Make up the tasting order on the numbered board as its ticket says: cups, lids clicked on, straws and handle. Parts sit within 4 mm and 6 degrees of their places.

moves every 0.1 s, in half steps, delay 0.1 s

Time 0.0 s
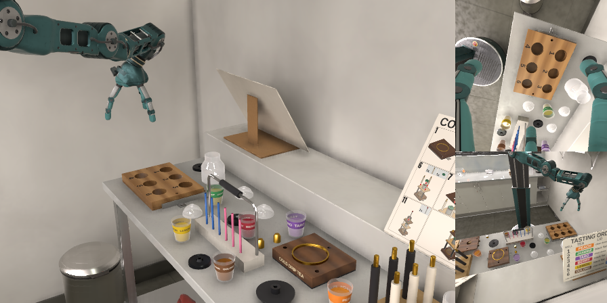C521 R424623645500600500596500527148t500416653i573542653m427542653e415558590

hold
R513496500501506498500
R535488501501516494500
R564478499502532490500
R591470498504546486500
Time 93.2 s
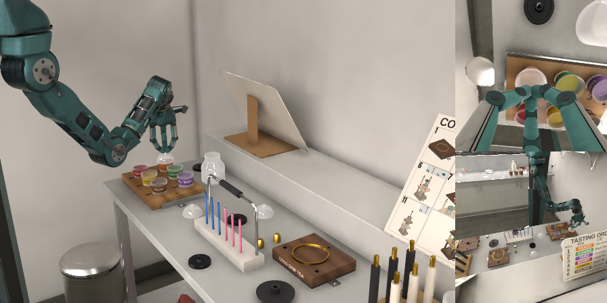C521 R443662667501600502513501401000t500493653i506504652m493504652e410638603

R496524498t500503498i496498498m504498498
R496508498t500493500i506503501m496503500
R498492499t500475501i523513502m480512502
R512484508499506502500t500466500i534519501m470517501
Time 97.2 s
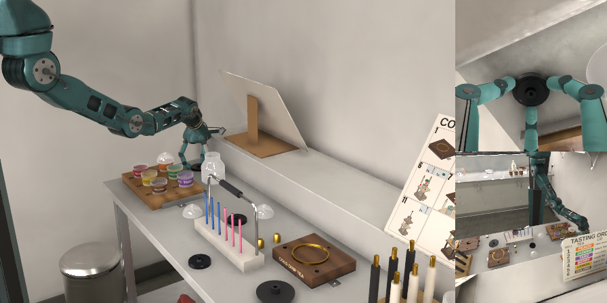C521 R469685684500600500462500407052t500465652i530517652m471517651e422621616

Rt500501500i499499500m501499500
Rt500499500i501500500m499500500
Rt500498500i501501500m499501500
Rt500498500i502501500m498501500
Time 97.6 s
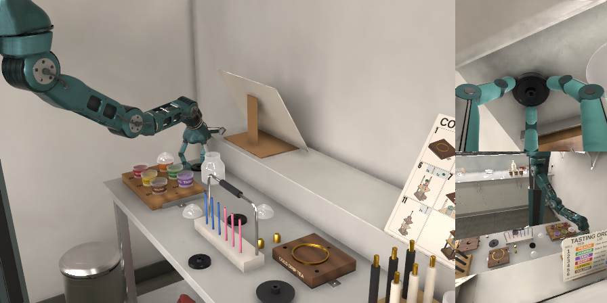C521 R469685684500600500462500407053t500465652i530517652m471517652e422621616

Rt500497500i502501500m498501500
Rt500494500i505503500m495503500
Rt500494500i505503501m494503501
Ri504503500
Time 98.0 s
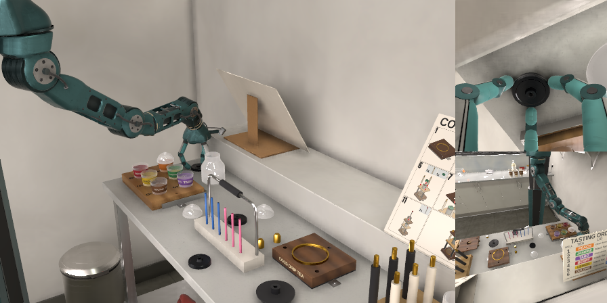C521 R469685684500600500462500407060t500461652i533519652m468518652e422621616

Rm497502501
Ri502501500
hold
Rm499501500
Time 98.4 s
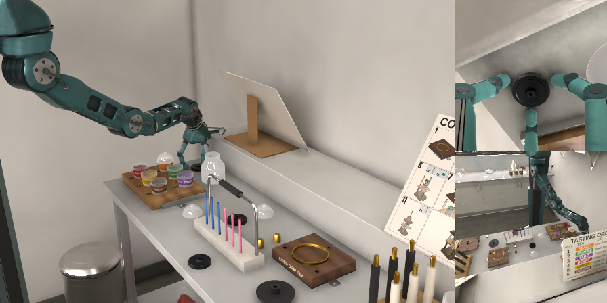C521 R469685684500600500462500407069t500457652i537521652m464521653e422621616

R503500499
R504500500
R504504500
R504506500
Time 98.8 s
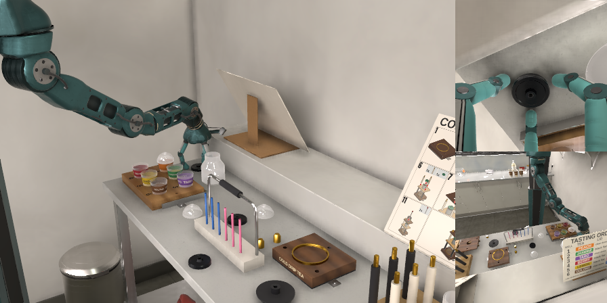C521 R470685684500600500462500407070t500457652i537522652m463522653e422620616

hold
hold
Rt500503500i498499500m502499500
Rt500508500i493496500m507496500
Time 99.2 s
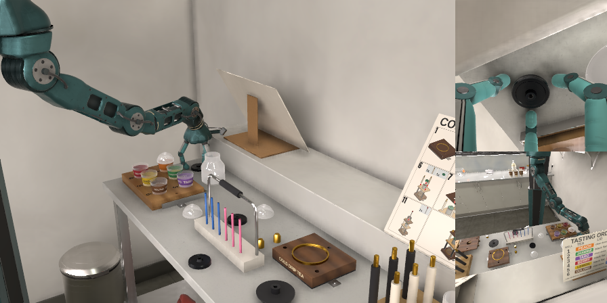C521 R470685684500600500462500407071t500457652i537521652m462522652e423619616

Rt500512500i490494500m510494500
Rt500510500i490494500m510494500
Rt500505500i496498500m509495500
Rt500501499m502499499
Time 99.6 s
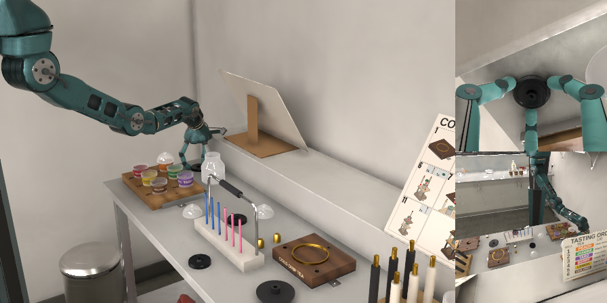C521 R470685684500600500462500407055t500466653i530517652m467519653e423619616

Rt500504498i495497498m506497498
hold
R500502500
R498484499
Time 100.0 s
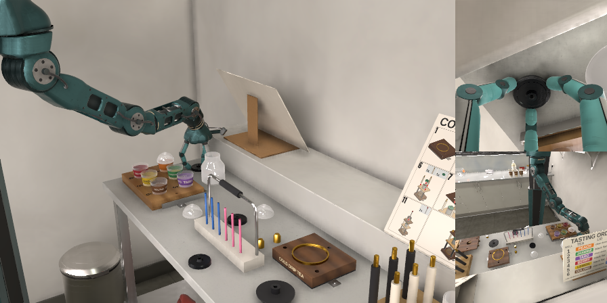C521 R470685684500600500462500407054t500467652i530517652m467519652e423619616

R496458498
R487426494t500503500i495497499
R473406483500496500500t500502500m503498500
R451410468500490500500t500499501i501501501m499500501
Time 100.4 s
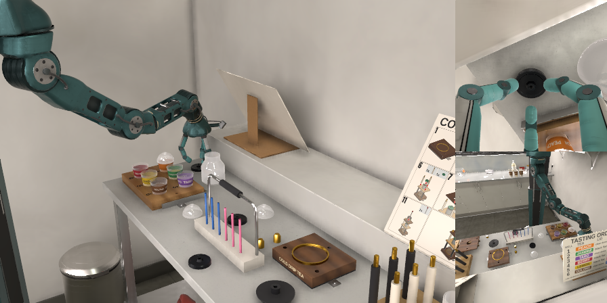C521 R469677683500600500462500407044t500471651i525515651m472516651e421622615

R459448474i501501501m500500501
R483486490497496501500t500502500i497498500m504498500
Rt500499501i501500501m501499501
Rt500502500i497499500m503498500
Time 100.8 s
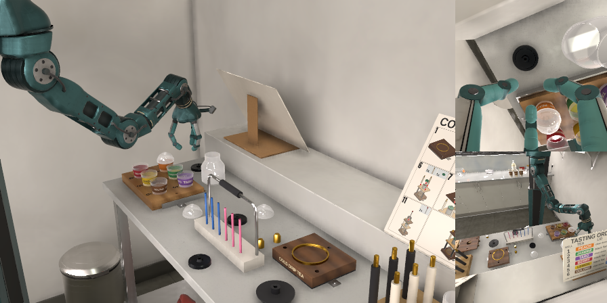C521 R462664679501600501467501406043t500470652i525514652m473516652e418627612

Rt500498501i502501501m499501501
hold
R498496499
R500486500
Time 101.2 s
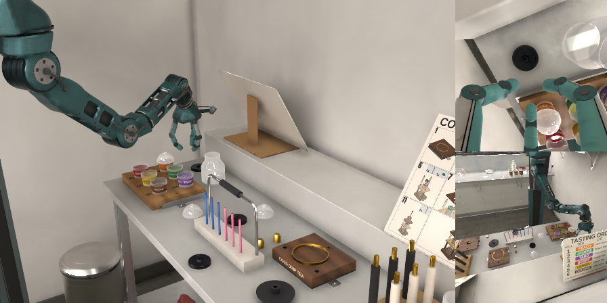C521 R462665679500600500467500406042t500470653i525514652m474515653e418627612

R500478500i501501500
R500478500
R500482500
hold
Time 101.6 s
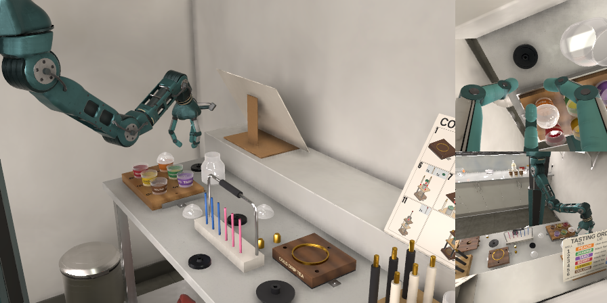C521 R462661679500600500467500406044t500470653i526515652m474515653e418626613

R500496500
hold
hold
Rt500499500i501501500m499501500
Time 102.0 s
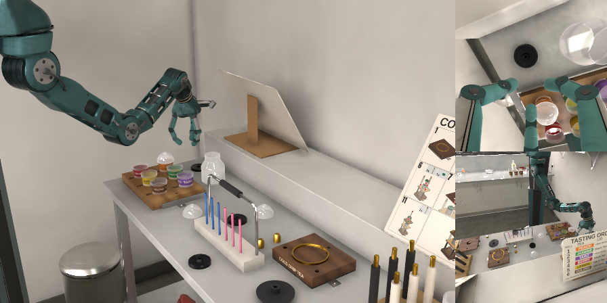C521 R462659679500600500467500406044t500470653i526515652m474515653e419626613

Rt500490503i509505503m491505503
Rt500474504i523513504m475515504
Rt500457502i533519504m470517503
Rt500460498i537521498m467519499
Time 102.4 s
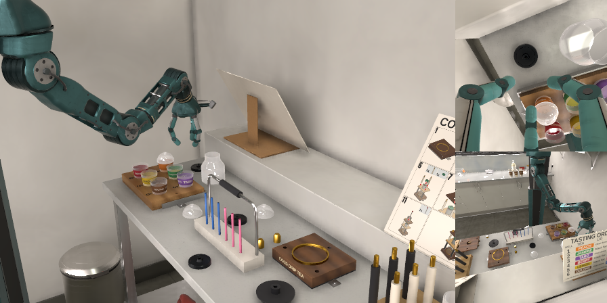C521 R462659679500600500467500406064t500459656i535520655m465520656e419626613

Rt500473496i526515496m474515496
Rt500487496i515509495m482510495
Rt500494498m491505497
hold
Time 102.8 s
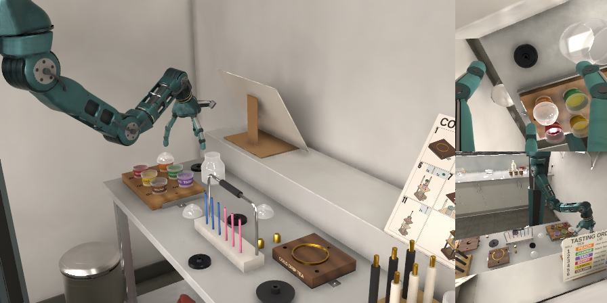C521 R462659679500600500467500406145t500419653i570540654m431540654e419626613

hold
R504506502t500508500i497498500m503498500
R505514503t500515500i492495500m508495500
R507516503500502500500t500512500i490494500m510494500
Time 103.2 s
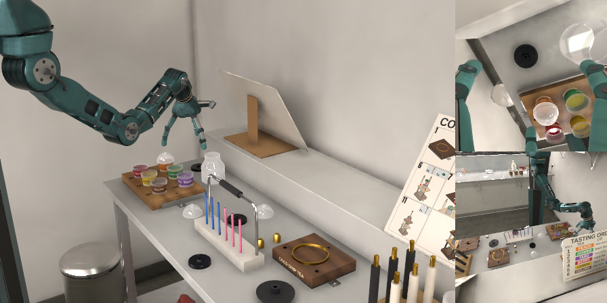C521 R462660679500600500467500406148t500418653i572541652m428542653e419625613

R507516503t500508500i490494500m509495500
R507516503t500504500i490494500m509495500
R506516505t500504500i490494500m509495500
R508520506500502500500t500504500i490494500m509495500
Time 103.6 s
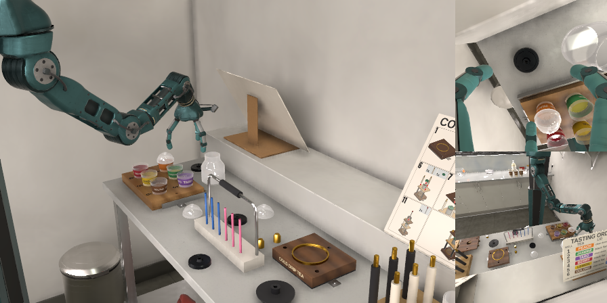C521 R464664680500600500466500406122t500431653i559534653m439535653e419625613

R510526507500504500500t500506500i490494500m509495500
R513530506t500507500i490494500m509495500
R513528506503502499500t500508500i490494500m509495500
R512526508503504499500t500508500i490494498m509495500
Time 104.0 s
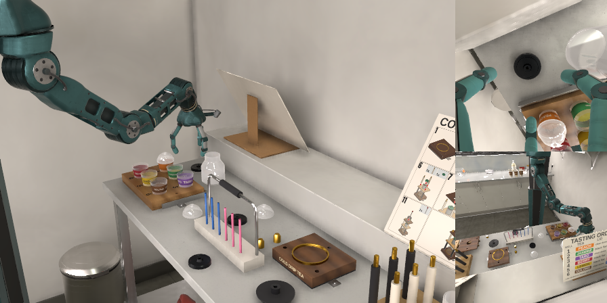C521 R465668681500600499465499406103t500437653i549528653m449530653e420624614

R510526507t500508500i490494493m510494498
R508522506500502500500t500508500i490494489m510494494
R507518503t500508500i489494486m510494489
R507512503t500511496i490494490m511494486
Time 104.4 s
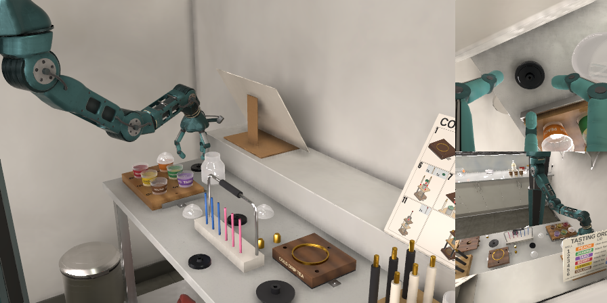C521 R468675683500600500463500407074t500448653i534520646m462522651e421623615

R505512503t500512491i490495494m510494489
R505512503t500512488i491495498m509495494
R505512503500502500500t500512488i495497500m509495498
Rt500510492i496497500m505497499
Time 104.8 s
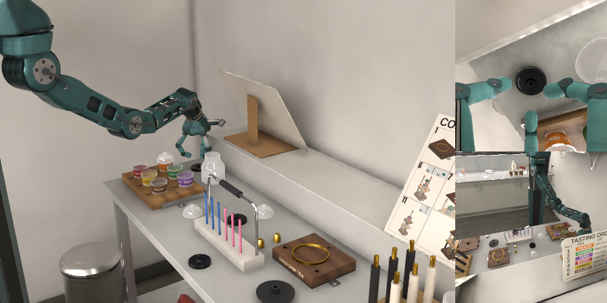C521 R469678684500600500463500407046t500462645i522513636m475515637e422621615

Rt500508496i496498500m505497500
R500500500t500506499m504498500
Rt500505499
Rt500505500
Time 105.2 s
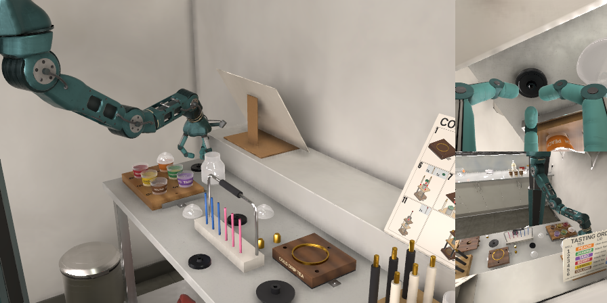C521 R470679684500600500462500408030t500473637i518510637m481511637e422621616

R500502500t500502499
R500518500t500503499i497498498m503498498
R498534499t500502500i500500501m501500500
R498540499t500501500i499499499m502499499
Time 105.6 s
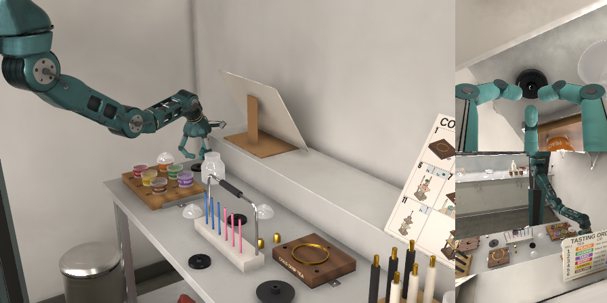C521 R470680684500600500462500408024t500478636i516509636m483510636e422621616

R499534502t500502499i498499499m503498499
R499518502t500502500i501501500m499501500
R500506500m498501501
hold
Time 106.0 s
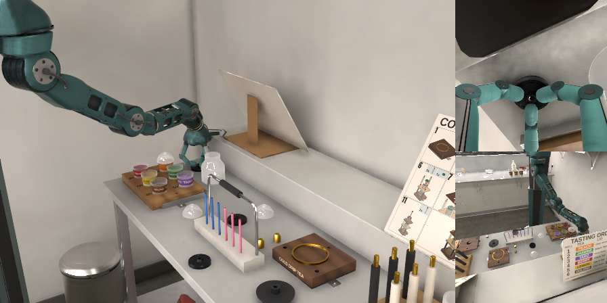C521 R469687684500600500462500408019t500480636i515509635m486508635e422620616

hold
Rt500502500i498499500m502499500
Rt500505500i496498500m504498500
hold
